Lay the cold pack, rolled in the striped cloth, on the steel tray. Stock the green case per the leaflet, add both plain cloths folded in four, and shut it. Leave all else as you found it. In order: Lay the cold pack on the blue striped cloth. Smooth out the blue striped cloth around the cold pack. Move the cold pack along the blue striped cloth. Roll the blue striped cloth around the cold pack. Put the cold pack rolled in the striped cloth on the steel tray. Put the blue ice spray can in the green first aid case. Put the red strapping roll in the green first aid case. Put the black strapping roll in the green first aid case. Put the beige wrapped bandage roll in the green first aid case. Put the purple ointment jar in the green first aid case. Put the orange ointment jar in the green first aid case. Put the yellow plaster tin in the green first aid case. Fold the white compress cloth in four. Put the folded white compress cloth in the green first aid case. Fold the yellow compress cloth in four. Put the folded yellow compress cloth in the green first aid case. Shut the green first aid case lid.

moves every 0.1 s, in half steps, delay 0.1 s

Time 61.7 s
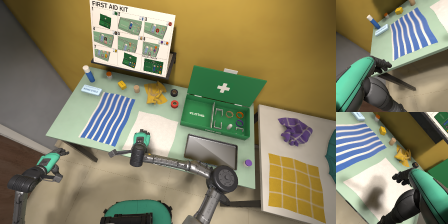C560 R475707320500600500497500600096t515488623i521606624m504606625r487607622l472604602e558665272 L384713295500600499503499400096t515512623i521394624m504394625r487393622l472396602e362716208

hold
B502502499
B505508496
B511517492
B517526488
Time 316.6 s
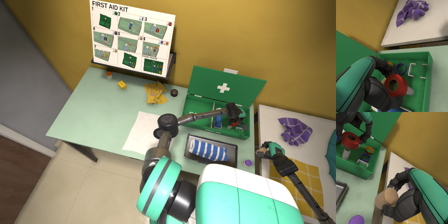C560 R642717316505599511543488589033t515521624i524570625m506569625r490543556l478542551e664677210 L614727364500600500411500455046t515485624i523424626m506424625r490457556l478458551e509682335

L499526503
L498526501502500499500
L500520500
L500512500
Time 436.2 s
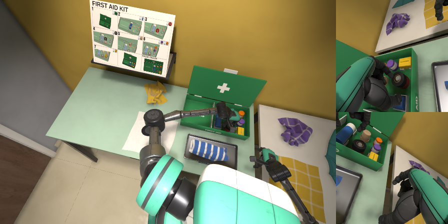C560 R631718307502600504547496588053t514500624i515593626m506544574r490540566l479539560e656688208 L600720356502600500405502470026t515482624i515425625m506457574r490460566l478460559e492681340

R485502507 L443500481499466503500
R485502507498500501500 L443500481499466503500
R486502509498500501500 L444500478499468503500
R486502509496502501500 L444500476499468503500
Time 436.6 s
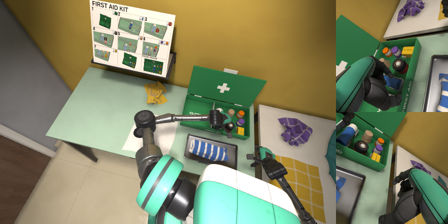C560 R628719309501600502548497588053t514500624i515593626m506544574r490540566l479539560e655691212 L586720351501600500417501444026t515482624i515425625m506457574r490460566l478460559e479681338

R485502507 L443500474499468503500
R484502508 L443500474499468503500
R487502506498500501500 L455500477499474503500e475490494
R492500502 L470500485498482501500
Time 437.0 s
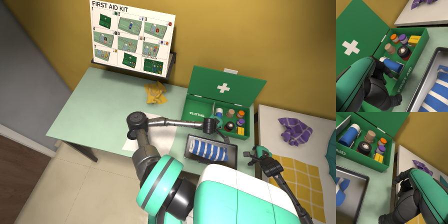C560 R624720310501600501549499587053t514500624i515593626m506544574r490540566l479539560e654693216 L574720345501600500432500427026t515482624i515425625m506457574r490460566l478460559e471680336

R496500501 L484500490498490501500
hold
hold
hold
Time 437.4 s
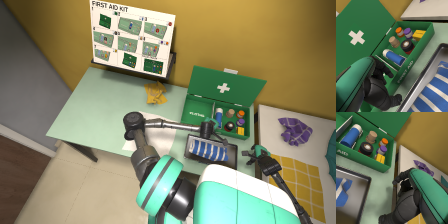C560 R624720311500600500549500587053t514500624i515593626m506544574r490540566l479539560e653693217 L571720344501600499437500422026t515482624i515425625m506457574r490460566l478460559e470679335

B500502501
B498508505
B496516510
L492500502500500500500 B494523515
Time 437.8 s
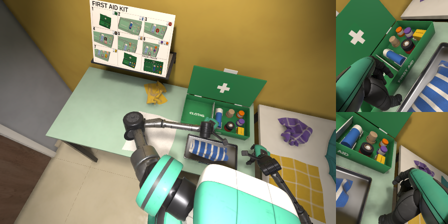C560 R622720312500600500548500588053t514500624i515593626m506544574r490540566l479539560e650693220 L569720345500600499438499422026t515482624i515425625m506457574r490460566l478460559e465679335

B493530519
B491537523
B489543526
B488547529
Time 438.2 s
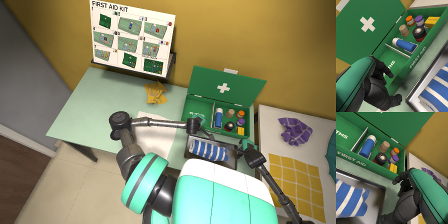C560 R603720321500600500542500591053t514500624i515593626m506544574r490540566l479539560e636693232 L548720351500600499442499418026t515482624i515425625m506457574r490460566l478460559e444679335

B487550532
B487552533
B486553533
B486552533
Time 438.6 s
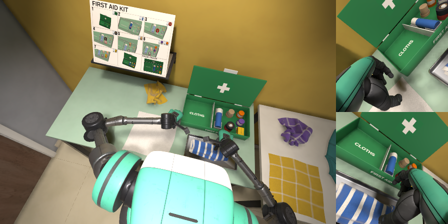C560 R573720333500600500534500594053t514500624i515593626m506544574r490540566l479539560e614693248 L515720358500600499450500413026t515482624i515425625m506457574r490460566l478460559e413679332

B487551533
L501498497 B488548531
B489544528
B490539524
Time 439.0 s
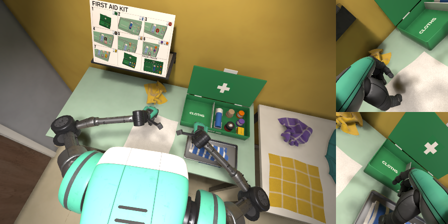C560 R542720343501600500525500597053t514500624i515593626m506544574r490540566l479539560e592693261 L482720361500600499459500409026t515482624i515425625m506457574r490460566l478460559e384679326

B492533520
B494525516
B496518512
B498510507
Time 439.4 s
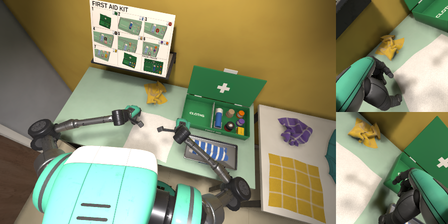C560 R523719347501600500519500598053t514500624i515593626m506544574r490540566l479539560e580693267 L462720362501600499464500407026t515482624i515425625m506457574r490460566l478460559e369679322

hold
hold
hold
hold
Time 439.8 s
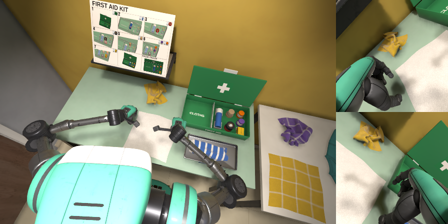C560 R521720347500600500518500598053t514500624i515593626m506544574r490540566l479539560e579693268 L461720362500600499465499406026t515482624i515425625m506457574r490460566l478460559e368679322

hold
hold
hold
hold
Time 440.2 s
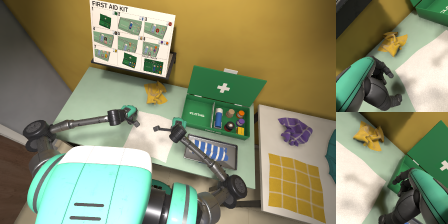C560 R521720347501600500518500598053t514500624i515593626m506544574r490540566l479539560e579693268 L460720362500600499465500406026t515482624i515425625m506457574r490460566l478460559e368679322

Lt500501500i500499500
Lt500506501i501492502m499499508r500501504l501501501
Lt500517501i501483501m498491529r500501521l502504511
Lt500523500i502476499m497464547r498478548l500493536
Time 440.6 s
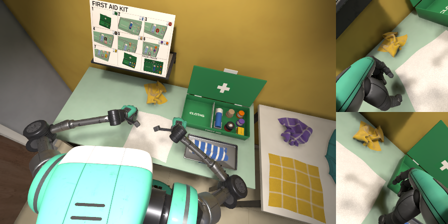C560 R521720347500600500518500598053t514500624i515593626m506544574r490540566l479539560e579693268 L461720362500600499465500406028t515483625i515422626m506457576r490460567l479461560e368679322

Lt501523498i503482498m498442540r496446551l495462547
Lt500516497i505488498m499448520r497435532l491434530
Li504493499m501473505r500459509l493448510
Lm501489500r501483498l498473495
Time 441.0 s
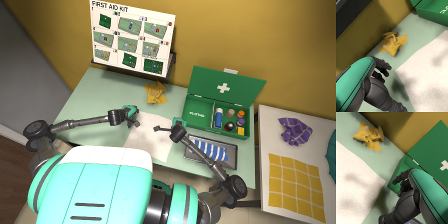C560 R521720347500600500518500598053t514500624i515593626m506544574r490540566l479539560e579693268 L461720362500600499465499406096t515510623i519397625m503400625r487406624l473414609e368679322

Lr501492498l500489495
hold
Rt501499500i501502500m500500504r500499501
Rt501495500i503507500m499502521r500497512l501499504
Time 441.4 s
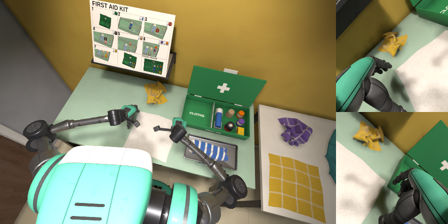C560 R521720347500600500518500598053t514500624i515593626m506544574r490540566l479539560e579693268 L461720362500600499465500406096t515512623i521396625m504394626r488394621l472396602e368679322

Rt501491499i505508500m498523542r498508537l501501526
Rt500490499i505509499m498555545r497540553l497524546
Rt500493499i503506499m499553529r496565541l492559539
Rm500536509r498558518l492562517
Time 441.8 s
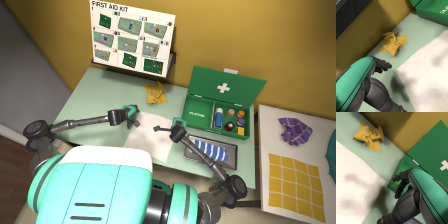C560 R521720347500600500518500598086t515490623i520603625m504578623r487560615l478548598e579693268 L461720362500600499465500406096t515512623i521396625m504394626r488393621l472396602e368679322

Rm500518500r501527501l497539498
Rr501511498l500516494
Rl500506497
hold
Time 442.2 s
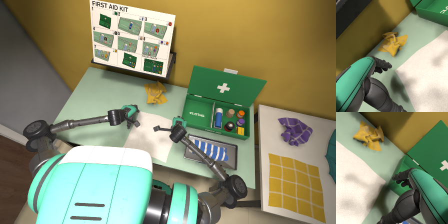C560 R521720347500600500518500598096t515488623i521604625m504606626r487604622l472602604e579693268 L461720362500600499465500406096t515512623i521396625m504394626r488393621l472396602e368679322

hold
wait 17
R497506499t500501500i501499500m500499500r500499500l500499500 L499506498t500496502i500501501r500502500l500501500
R494514496t500506501i500493501m500493500r500493500l500495503 L498514494t500489502i500507501m500506500r500507500l500505503
R491528490500502500500t500511501i500489500m500488500r500488500l500492504 L499528490i500512501m500511500r500513500l500508504
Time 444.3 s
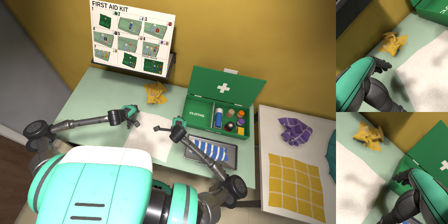C560 R521721347500600500518500598096t515489623i521602625m504606625r487606622l472603603e579693267 L460721362500600499465499406096t515511623i521397625m504394626r488395621l472396602e368680321

R488540489500504500500t500508501i500493499m500488500r500488500 L498540488t500488501i500511500m500511500r500513500
R488546489500504500500t499506500i500496498m500495500r500495500l501493503 L498546486500498500500t500492500i500503500m500509500r500506500l501507503
R491548490500504500500t499505500i500501499m500495500r500496500l501499500 L496548489i500502500r500503500
R493546492500504500500t500503500i500499500m500499500l500497501 L499546490502498499500t500507499m500499500
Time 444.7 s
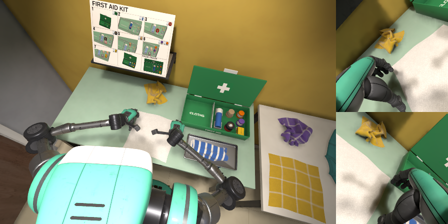C560 R519728345500600500520500598079t515498624i521592625m504594625r487594622l472596607e578696266 L460728359500600499465499406076t515498626i521408626m504406626r488408621l472404606e367682320

R493546492501504502500t500508501i500496501m500497500 L498546492t500503500i500506500m500501500
R494544496501504502500t500502500i500499500m500499500 L500548494t500502499i500501500
R497546497t500507500i500497500m500498500 L499548496t500499499
R499546496t500498500i500501500m500499500 L499548496t500500499m499500500
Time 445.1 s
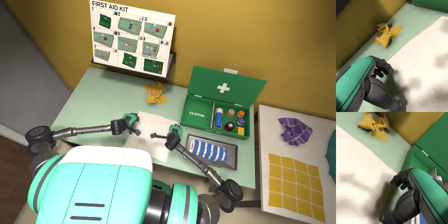C560 R517739344500600500524500597071t515505625i521590626m504591625r487592622l472593608e576700262 L460739358500600500466500406075t515499626i521411626m504408626r488408621l473407608e367686317

R499542498 L499544498i500502500m500502500
R499532498t500496500 L502534499i500499500m500501500e504506501
R500520500 L499522498t500497500
L500508500
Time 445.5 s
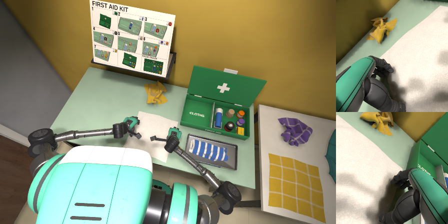C560 R517747343500600500523500597072t515503625i521591626m504591625r487592622l472593608e575702261 L460748357500600500466500406075t515500625i521410626m504410626r488408621l473407608e368688317

R500502500
L500500500i500501500m500501500
Lt500501500i501500500m500499500
Lt500499500m500501500
Lt500494500i500502500m500501500
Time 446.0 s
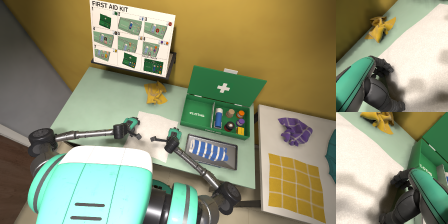C560 R517748343500600500524500597073t515503625i521591626m504591625r487592622l472593608e575702261 L460749357500600500466500406073t515498625i521409626m504410626r488408621l473407608e368688316

R500500500 L500500500t500492500i500503500m500502500
R500504500 L500504500t500501500i500500499m500499500
R500506500 L500506500i500498500
R500508500 L500506500
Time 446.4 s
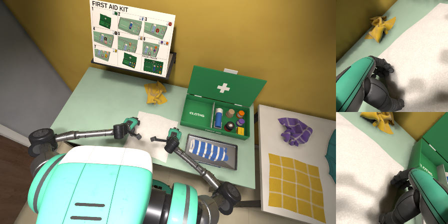C560 R517749343500600500523500597073t515503625i521591626m504591625r487592622l472593608e575702260 L460749357500600500466500406068t515494625i521411625m504410626r488408621l473407608e368689316

R500508500 L500506500
R499508498 L500508500
R499508498 L499510498t500499500i500501500m500501500r500505500l500504502
Ri500501500r500498500l501499501 Lt501494500i500503500m500502500r500506500l500505502
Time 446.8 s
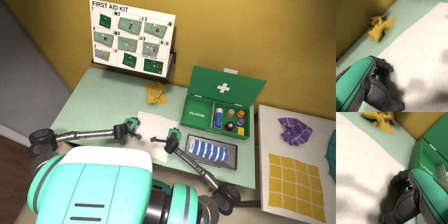C560 R517749343500600501524499597073t515503625i521591626m504591625r487592622l472593608e575703260 L460750357500600500466500406072t514496625i521409626m504410625r488409621l473407608e368689316

R500510500t500505500i500499500m500498500r500494500l501495502 L499508498t501493500i500504500
Rt501510500i500496500m500496500 Lt501493500i500504500m500503500r500503500l500503500
R502508499t501512500i500495500 Lt501495500m500503500r500503500l500503500
R502508499t501510500i500496500m500496500r500498500l500498500 Lt501497500m500503500r500503500l500503500
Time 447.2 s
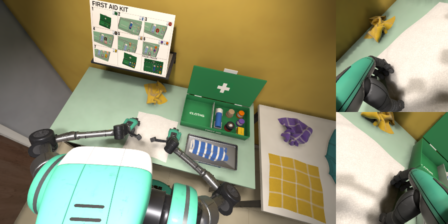C560 R517749343500600500523500597065t515508625i521588626m504589625r487586622l473588609e574703260 L460750357500600500466500406066t514493625i521414626m504412625r488415621l473413609e368689316

Ri500497500m500496500r500496500l500496500 L499506503m500503500r500503500l500503500
Rt500503500m500496501r500495500l500495500 Lt501498500
Rt500502500i500498500m500496501r500495500 Lt501499500r500502500
Rt500503500i500497500l500497500 Lt501497500i500501500m500502500l500501500
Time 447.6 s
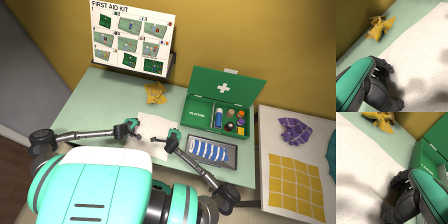C560 R517749343500600500523500597059t515511624i521585626m504585625r487581622l473583610e575703260 L460750357500600500466500406065t515494624i521414626m504414625r488418621l473417609e368689316

Rt501508500i500495500m500495500r500498500 Lt501492500i500503500m500503500
Rt501509500i500495500r500498500l500498500 L500508500t501489500i500505500m500504500
Rt501509499i500495499m500495499r500497500l500498500 Lt501489500i500505500m500504500r500502500l500501500
Rt501509499i500495499m500495500r500496500l500496500 Lt501490500i500505500m500504500r500503500l500503500
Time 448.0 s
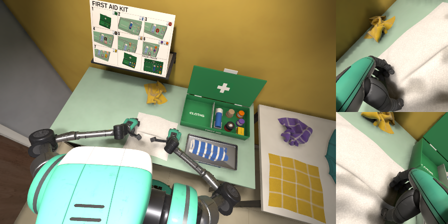C560 R517749343500600500523500597048t515517624i521580626m504580625r488578622l473580610e575703260 L460750357500600500466500406056t514488624i521418626m504417625r488419621l473417609e368689316

R503508501t500508499i500494499m500495500r500495500l500495500 L499506503t501490499i500505499m500505500r500505500l500504500
Rt500507499i500495500m500495500r500495500l500495500 Lt501491499i500506499m500505500r500505500l500505500
Rt500506499i500496500m500496500r500496500l500496500 Lt501492499i500506499m500505500r500505500l500505500
Rt500505499i500496500m500496500r500496500l500496500 Lt500493500i500505500m500505500r500505500l500505500
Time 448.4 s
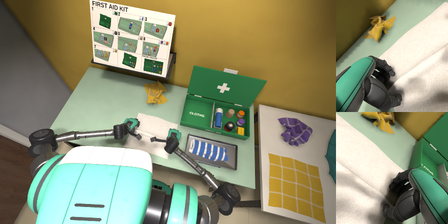C560 R517750343500600500523500597034t515525623i521574625m504574624r488573622l473574610e575703260 L460750357500600500466500406041t515479624i521424625m504423625r488425621l473423609e368689316

Rt500504500i500496500m500496500r500497500 Lt500494500i500504500m500505500r499504500l500504500
R501508497t500503500i500496500r500497500l500497500 L500508500t500494499i500504500m500505500r499504500l500504500
Rt500503500i500496500m500497500r500497500l500497500 Lt501494499i500504500m500504500r500504500l500504500
Rt500503500i500496500m500497500r500497500l500497500 Lt501494499i500504500m500504500r500504500l500504500
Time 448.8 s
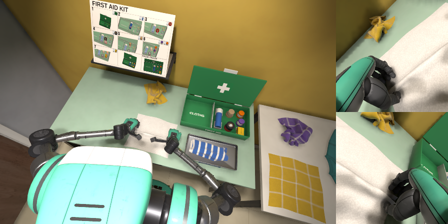C560 R517750343500600501523499597026t516529623i521571625m504570624r488569622l473571610e575703260 L460750357501600500466500406029t515473623i521430625m504428625r487430621l472428609e368689316

Rt500503500i500496500r500497500l500497500 L498506501m500503500r500504500l500503500
R501510497t500503500m500497501r500497500 L497506499t500497500i500503500m500503500r500503500l500503500
Rt500503500i500496500m500497501r500497500l500497500 L497508499t500497500i500503500m500503500r500503500l500503500
Rt500503499m500497500r500497500 Lt500497500i500503500m500503500l500503500
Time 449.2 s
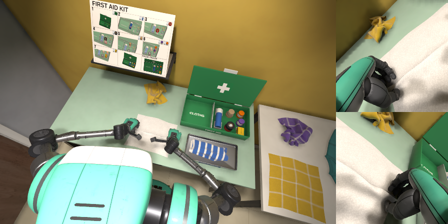C560 R517750344500600501523499597020t516532623i521567625m504567624r488565622l473568610e575703260 L460750358501600501466501406023t516470623i521432625m504432624r487434621l472432609e368689316

R501508497t500503500i500496500m500497500r500497500l500497500 Lt500497500i500504500m500503500r500503500l500503500
Rt500503500r500497500l500497500 Lt500497500m500503500
R500510500i500497500m500498500 Lt500497499i500504499m500503500r500503500l500502500
Rt500503499i500497499m500497500r500498500l500497500 Lt500496499m500503500l500503500
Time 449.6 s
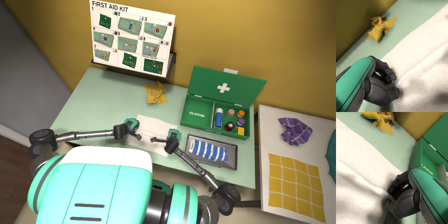C560 R517750343500600501523499597013t516535623i521563625m504564624r488562622l472564610e575703260 L460750358501600501466501406017t516467623i521435625m504435624r487437621l472435609e368689316

R501508497t500503499r500498500 Li500503499r500502500
R501508497i500498500r500498500l500498500
R501508497 Li500502500
Lm500502500r500501500
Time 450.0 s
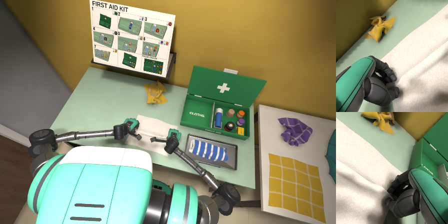C560 R517750343500600501523499597007t516538622i521560624m504560624r488559622l472561610e574703260 L460750357501600501466501406013t516466622i521438624m504436624r487439621l472438609e368689316

Rt500501500m500499500r500499500l500499500 Lt500497499
R501510497i500499500 Li500501500r500501500l500501500
Rt500501500r500499500l500499500
Rt500501500m500499501r500499500l500499500 L497508499t500497500i500501500
Rr500499500
Rt500502500i500499500r500499500l500499500 Li500501500m500502500r500501500
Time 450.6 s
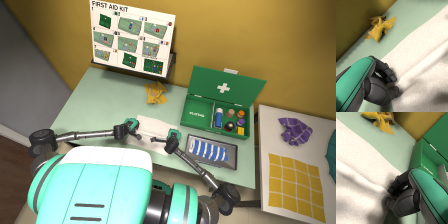C560 R517750343500600501523499597004t516539622i521559624m504558624r488558622l472560610e574703260 L460750357501600501466501406011t516464622i521439624m505437624r487440621l472439609e368689316

Rr500499500 Li500502500l500501500
Rr500499500l500499500 Lt500497499
Ri500499500m500499500r500499500 Lm500502500r500501500
Rr500499500l500499500 Li500502500m500502500l501501500
hold
Rt500502499i500499500 Lr500501500
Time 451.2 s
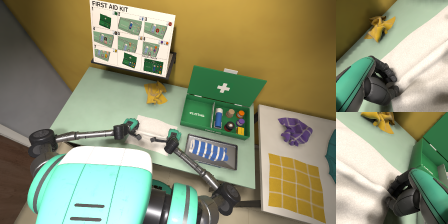C560 R517750343500600501523499597003t516540622i521558624m504558624r488556622l472558610e574703260 L460750357501600501466501406007t516462622i521440624m505439624r487442621l472440609e368689316

Lt500498500i500501500l500501500
Lm500501500
Rt500502500 Li500501500r500501500
Lm500502500l500501500
Lt500498500i500501500r500501500
Ri500499500r500499500l501499500 Li500501500
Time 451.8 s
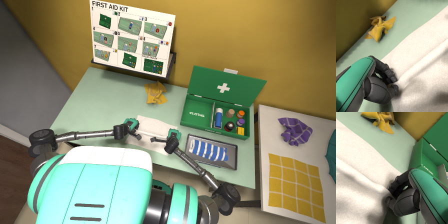C560 R517750343500600501523499597002t516540622i521558624m504558624r488556622l472558610e574703260 L460750357501600501466501406004t516461622i521442624m505441624r487443621l472442609e368689316

R501508497t500507497i500496499m500497500 Lt500493498i500504499m500503500r500501500l500501500
R501506497t501515494i500491498m500495499 L498506501t501485494i499509498m500505499r500501500
Rt502516493i499491497 Lt501484493i499510497m500506499l500501500
R502506499t502516493i499491497m500495498l500499500 L497504499t501484493r500502500l500501500
Rt502517493i499491496m500494498r500499500 L497504499i500510496m500506498l500502500
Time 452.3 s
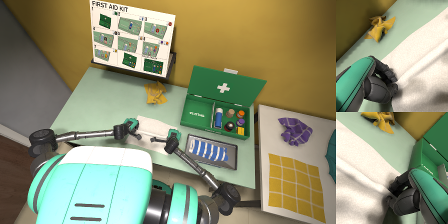C560 R517750343500600501523500597000t516542622i520557624m504557624r488555622l473557610e574703260 L460750357501600501466501406000t516458622i521444624m504443624r487445621l472443609e368689316

R502504499l500499500 Lt502484493r500502500
Ri500490496r500498500l500499500 Li499511496m500506498l500502500
Rm501494498 Lt501483493i499511496r500501500
Rl500499500 Lm500506498
Lr500501500
Li499512496m500507498l500501500
R503502501 L498502501r500501500
R502494499 L498494501t502482492
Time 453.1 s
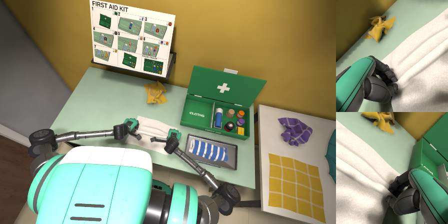C560 R517750343500600500523500597000t516543622i521557624m504557624r488553622l473555610e574703260 L460750357501600500466501406000t516457622i521443625m504444625r487448621l472446609e368689316

R501482502 L499482503499498503500i499513495m501507497r500501500l500501500
R501464504t502517492i499489496m500493497 L499464504r500501500
R499452504 L499454504
R502452506499502498500 L497452505t501482492r500501500l501501500
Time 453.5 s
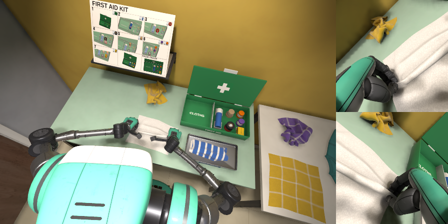C560 R517746344500600500524500597000t516543622i521557624m504556625r488553622l473555610e575702261 L460746358500600500467500406000t517457622i521443625m504447624r487449621l472447609e368688317

R501454508r500499500l500499500 L501452508
R500454513500498500500 L499454511500498500500
R499454517 L499454515m500505498
R499452523500496500500 L499454521500496500500
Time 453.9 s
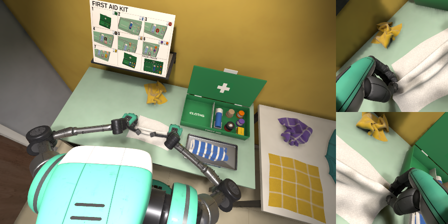C560 R518734346500600500523500597000t516543622i520557624m504556625r488552622l472554610e575700266 L459735360500600500467500405000t517457622i521443625m504447624r487449621l473448609e367684319

R499454528500496500500 L499454528i499514495
R500458534500496500500 L497458530498496501500t501482492r500501500e508482516
R499464536500496500500 L499464534e509482516
R500472538500496500500 L499470536500496500500i500515494l500501500
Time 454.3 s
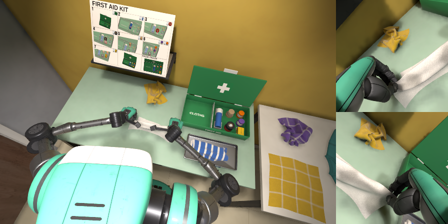C560 R517725352500600500521500598000t516543622i520557624m504556625r488552622l472554610e573698272 L459725366500600499470499405000t517457622i520443625m504448624r487450621l473448609e369681322

R500478538 L499478536t501481491
R502488537 L499488536
R502492539e490490528 L501492535
R501494542 L502492539
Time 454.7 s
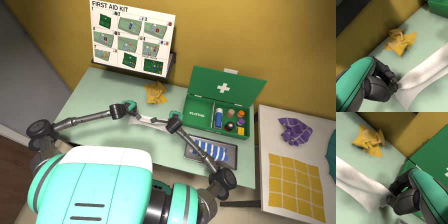C560 R518721360500600500519500598000t516543622i520557624m504556625r488552622l472554610e571696278 L459722374500600499471499404000t517457622i521443626m504448624r487450621l473449609e371680324

R501494542 L501494542
R502494544 L501494542
R502494546 L502494544
R503496547 L500496546
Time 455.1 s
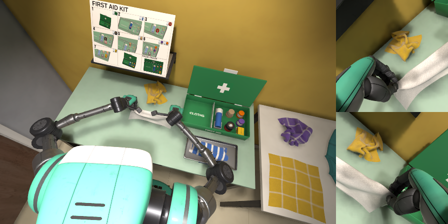C560 R518720370500600500519500598000t516543622i520557624m504556625r488552622l472554610e567695284 L459720383500600499471499404000t517457622i521443626m504449624r487450621l473449609e374680326

R504496549 L500498546
R504496551 L501498548
R503496554 L504496551
R503498554 L505496553e525492517
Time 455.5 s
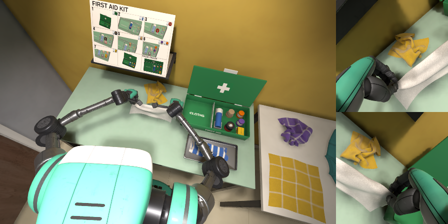C560 R518719379500600499519501598000t516543622i520557624m504556625r488552622l472554610e563694289 L459720392500600499471499404000t517457622i521443626m504449624r487450621l473449609e377680328

R503498547 L502498546
R503500535 L500498534
R502500518 L502500518
L500498506
